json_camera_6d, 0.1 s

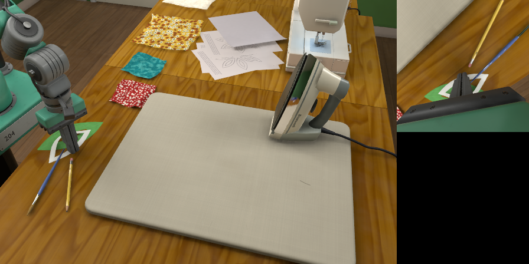R -341 42 1021, 0 74 67, -66 50 -56, 1. Camera 730, 0 -74 -67
{"arm": {"position": [-0.341, 0.042, 1.021], "rotation": [0.748, 0.445, -0.492, -0.663, 0.501, -0.556], "gripper": 0.001}}

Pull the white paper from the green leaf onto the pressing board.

{"arm": {"position": [-0.337, 0.030, 1.026], "rotation": [0.748, 0.443, -0.494, -0.663, 0.501, -0.556], "gripper": 0.003}}
